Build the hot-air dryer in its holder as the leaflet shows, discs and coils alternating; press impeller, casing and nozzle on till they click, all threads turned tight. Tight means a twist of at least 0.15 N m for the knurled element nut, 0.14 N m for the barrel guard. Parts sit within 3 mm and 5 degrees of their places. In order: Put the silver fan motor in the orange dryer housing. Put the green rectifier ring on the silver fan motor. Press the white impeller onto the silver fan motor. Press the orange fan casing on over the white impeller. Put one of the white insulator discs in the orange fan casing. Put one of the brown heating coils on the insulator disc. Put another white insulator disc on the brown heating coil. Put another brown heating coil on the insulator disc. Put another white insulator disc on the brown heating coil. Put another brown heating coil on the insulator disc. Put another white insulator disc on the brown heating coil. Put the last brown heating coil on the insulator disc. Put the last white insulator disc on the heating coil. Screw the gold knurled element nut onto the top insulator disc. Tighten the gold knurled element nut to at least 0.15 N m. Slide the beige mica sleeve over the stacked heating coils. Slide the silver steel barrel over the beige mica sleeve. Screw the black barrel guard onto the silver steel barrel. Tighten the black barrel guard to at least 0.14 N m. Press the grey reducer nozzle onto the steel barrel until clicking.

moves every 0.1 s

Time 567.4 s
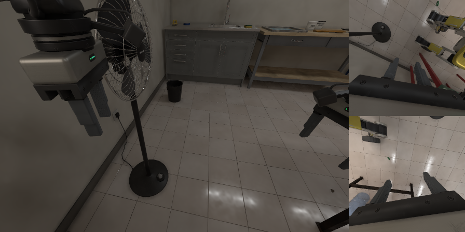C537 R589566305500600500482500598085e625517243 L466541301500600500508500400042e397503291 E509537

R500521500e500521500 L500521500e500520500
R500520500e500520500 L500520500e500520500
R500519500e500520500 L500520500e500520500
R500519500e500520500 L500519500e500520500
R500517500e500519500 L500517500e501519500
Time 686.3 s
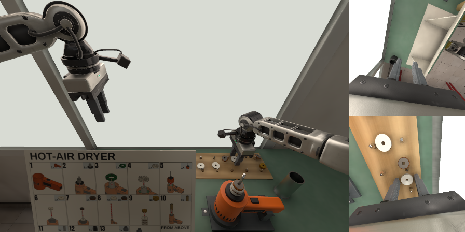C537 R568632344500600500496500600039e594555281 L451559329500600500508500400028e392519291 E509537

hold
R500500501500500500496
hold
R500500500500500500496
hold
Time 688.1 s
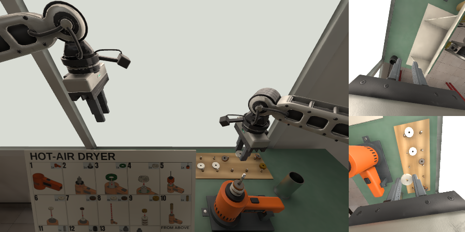C537 R558599327500600500496500600030e608540274 L451559329500600500508500400028e392519291 E509537

R485462470
R484463470
R484463470
R483463469
R483465467e499479500
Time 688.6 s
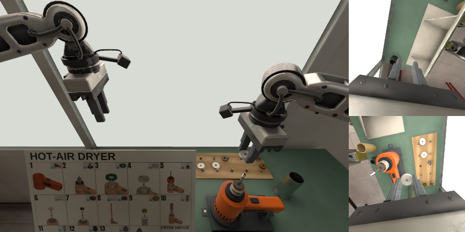C537 R550579310500600500496500600030e610532272 L451559329500600500508500400028e392519291 E509537

R482469466e498480501
R482476466
R486493473
R491508483
R495509492
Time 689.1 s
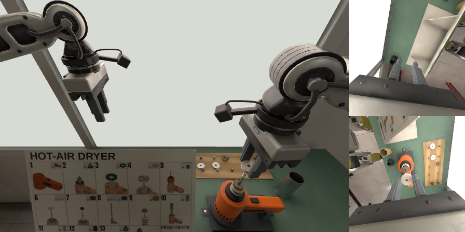C537 R542571295500600500496500600030e610527273 L451558329500600500508500400028e392519291 E509537

R498504498
hold
hold
R500503500500500500490
R500507500
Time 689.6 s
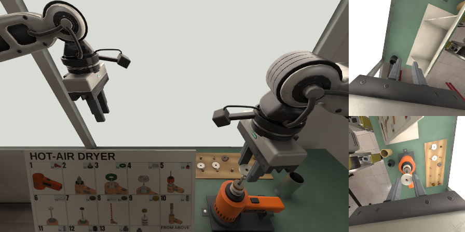C537 R541573295500600500496500600030e609527273 L451558329500600500508500400028e392519291 E509537

R500508500
R500506501
R500506501
R500507500
hold
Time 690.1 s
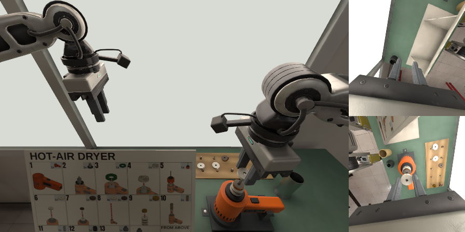C537 R541576295500600500496500600030e610530273 L451558329500600500508500400028e392519291 E509537

hold
R500500500
hold
R500502500
R500512500
R500522500
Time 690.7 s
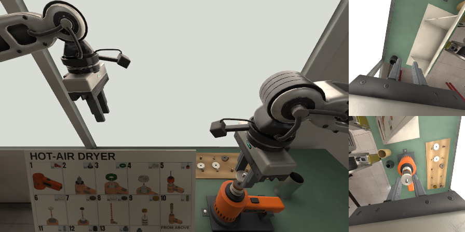C537 R541580295500600500496500600030e610531273 L451558329500600500508500400028e392519291 E509537

R500521500
R500515500
R500510500
R500506500500500500510
hold
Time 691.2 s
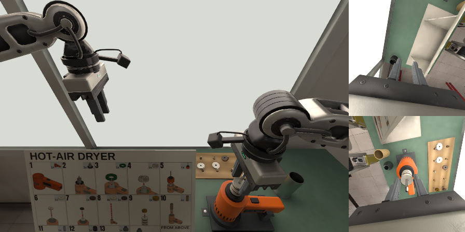C537 R541587295500600500496500600040e610535272 L451558329500600500508500400028e392519291 E509537

hold
R500500500
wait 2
R500485500
R500469501500500500494
R501458504500498500500
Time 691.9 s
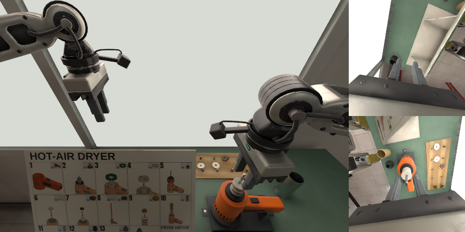C537 R542578295500600500495500600034e610532273 L451558329500600500508500400028e392519291 E509537

R503458509500497499500
R506478521500497499500
R509503532500496500500
R512521538500496500500
R512528539500496500500e497512504
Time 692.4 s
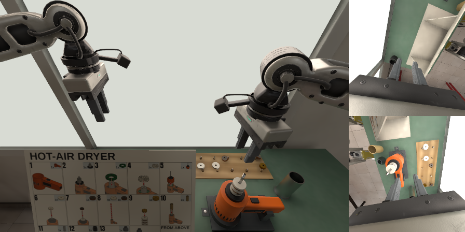C537 R546575310500600499489501599034e608530274 L451558329500600500508500400028e392519291 E509537

R512530539500496500500e494510506
R512530539501496500500
R511530539501496500500
R511530540501496500500
R512531540501496500500
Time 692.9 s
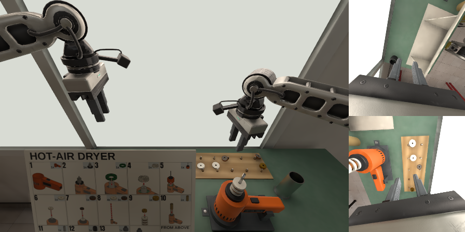C537 R553591331500600499481501598034e603536279 L451558329500600500508500400028e392519291 E509537

R512532538501496500500
R510536532501496500500
R507541524501496500500
R504545515501496500500
R502546509501496499500
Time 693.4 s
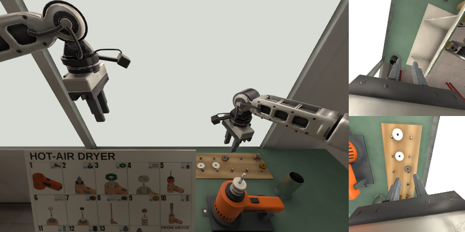C537 R557612344500600499474501597034e595545284 L451558329500600500508500400028e392519291 E509537

R501540504501496499500
R501530501501496500500
R500516500
R500506500
hold
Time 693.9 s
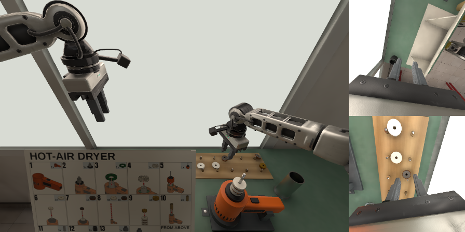C537 R557623345500600500470500595034e591551284 L451558329500600500508500400028e392519291 E509537

hold
R499502500501500494500
R498505500503500489500
R497506499504500487500
R498506499504500486500
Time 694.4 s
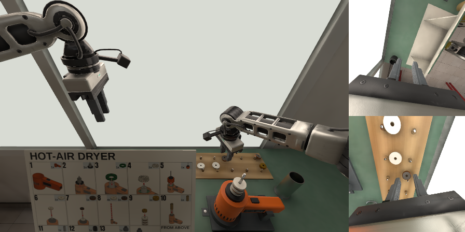C537 R556625345516599504470501595034e589551286 L451558329500600500508500400028e392519291 E509537

R498506500504500486500
R499506500504500487500
R501508500503500492500
R502510500
R503509500
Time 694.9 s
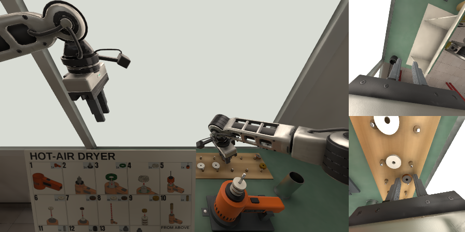C537 R557630345531595509470501595034e583552288 L451558329500600500508500400028e392519291 E509537

R501505501
hold
hold
R500500500500500500496
hold
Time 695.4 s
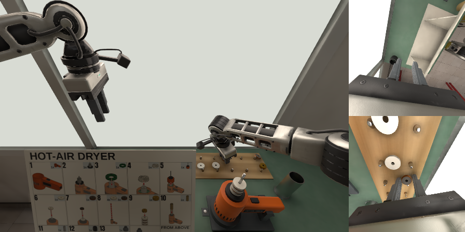C537 R557631345531595509470501595030e582553288 L451558329500600500508500400028e392519291 E509537

R501500500500500500496
hold
R500500500500500500496
hold
R500500500500500500496
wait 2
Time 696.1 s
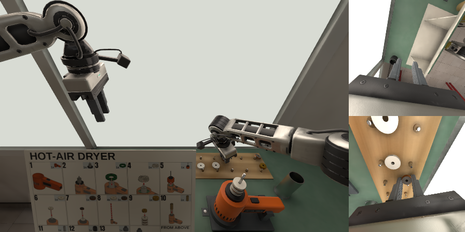C537 R557631345531595509470501595023e583553288 L451558329500600500508500400028e392519291 E509537

R498484497499500504500
R496467493498500507500
R495457485497500508500
R493455476497500508500
R491454470497500508500
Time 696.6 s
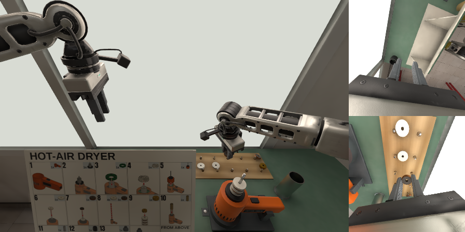C537 R554614339520598506470500595023e593545285 L451558329500600500508500400028e392519291 E509537

R490456468497501508500
R490457467496501508500
R490457466496500508500
R489458465497500508500
R489458465497500508500
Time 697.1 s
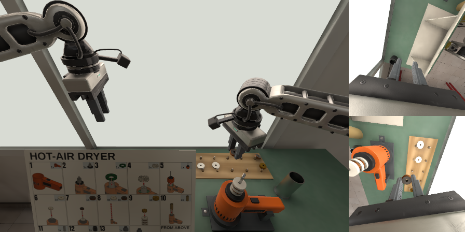C537 R549590321505600502470500595023e605536277 L451558329500600500508500400028e392519291 E509537

R490459465
R490460464
R490463461e504479495
R490469461
R492489468
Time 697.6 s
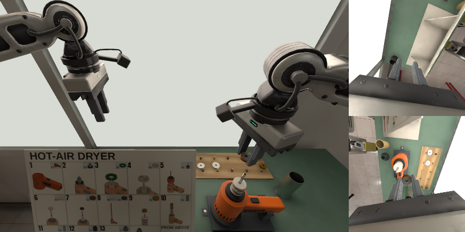C537 R543569301501600501470500595023e609526273 L451558329500600500508500400028e392519291 E509537

R495507479
R497510490
hold
hold
hold
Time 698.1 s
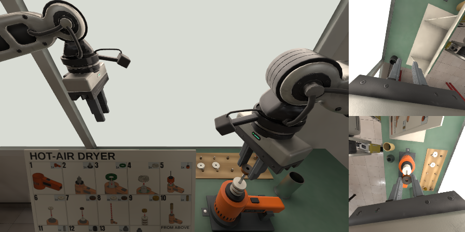C537 R542572295501600500470500595023e609527273 L451558329500600500508500400028e392519291 E509537

R500504500500500500490
R500508500
R500508500
R500506500
R500506500
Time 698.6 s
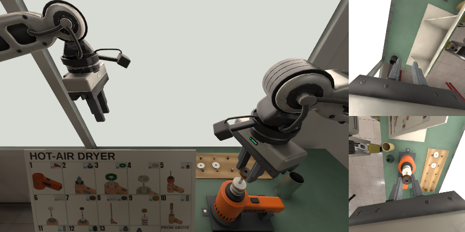C537 R541575295501600500470500595023e609529273 L451558329500600500508500400028e392519291 E509537

R500507500
R500505500
hold
hold
R500508500
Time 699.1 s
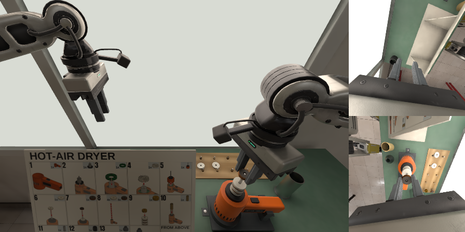C537 R541577295501600500470500595023e609530273 L451558329500600500508500400028e392519291 E509537

R500517500
R500518500
R500514500
R500510500
R499506500500500500511
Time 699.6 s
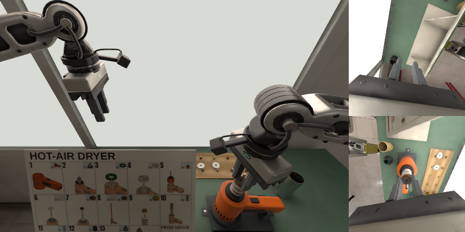C537 R541585295501600500470501595029e610534273 L451558329500600500508500400028e392519291 E509537

R500502500
R500501500
hold
hold
hold
R500482500
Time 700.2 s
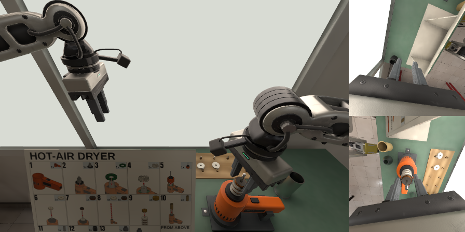C537 R541585295501600500470500595034e609534273 L451558329500600500508500400028e392519291 E509537

R500464501500499500505
R500454505500495500500
R501454511500491500500e495475503
R502473524500489500500
R502498535499487500500
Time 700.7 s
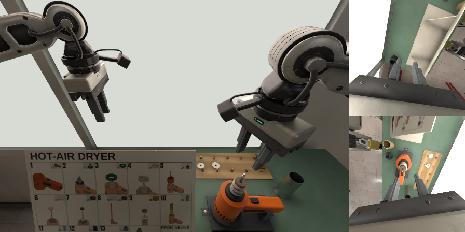C537 R542565301501600500459500591039e607525275 L451559329500600500508500400028e392519292 E509537

R503523537499487500500
R503538534500487500500
R503546530501487500500
R502549528501487500500
R502549527501487500500
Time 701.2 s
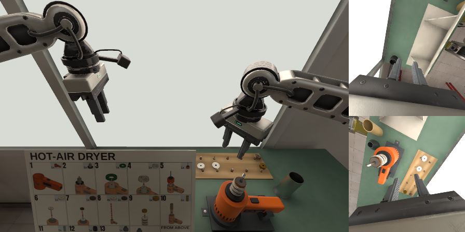C537 R543584318501600499438501578039e603535279 L451559329500600500508500400028e392519291 E509537

R502549526501487500500
R502550526501487500500
R502551525501486500500
R502550524501486500500
R502549521501487500500
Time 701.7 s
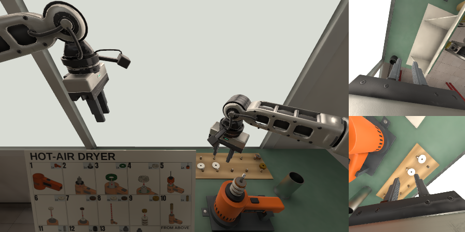C537 R545611332501600499420501560039e596547283 L451559329500600500508500400028e392519291 E509537

R501543515501487500500
R500533510501488500500
R500519505501492500500
hold
hold
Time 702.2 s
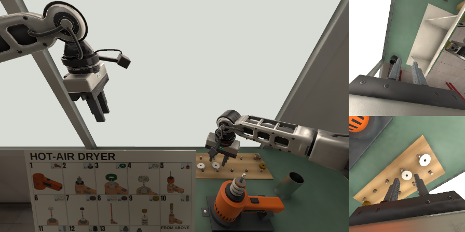C537 R545625337501600500411500546039e591553284 L451559329500600500508500400028e392519291 E509537

hold
R500511500
R500521500
R500518500
R501508500
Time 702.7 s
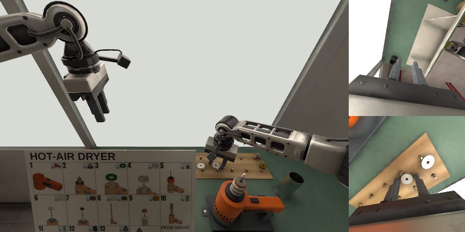C537 R545631337501600500411500546039e589556284 L451559329500600500508500400028e392519291 E509537

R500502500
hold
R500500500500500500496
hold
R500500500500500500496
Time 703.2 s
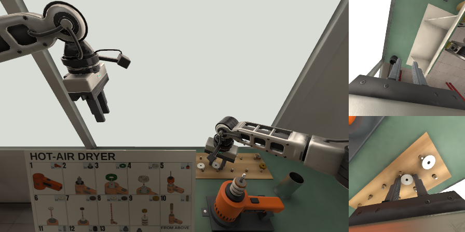C537 R545632337501600500411500546035e589556284 L451559329500600500508500400028e392519291 E509537

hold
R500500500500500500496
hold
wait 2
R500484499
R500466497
